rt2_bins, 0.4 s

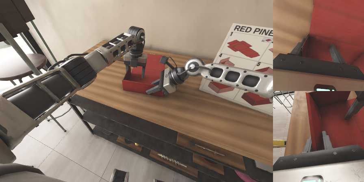R 476 25 889, 3 72 -69, 100 -3 1, 25. L 583 117 875, -4 1 -100, 0 -100 -1, 74. Base. Head 11 47. Camera 114 16 1253, 67 14 -73, 20 -98 0

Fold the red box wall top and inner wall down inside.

0 118 128 128 127 130 127 223 128 128 128 128 128 128 82 128 128 128 128 128
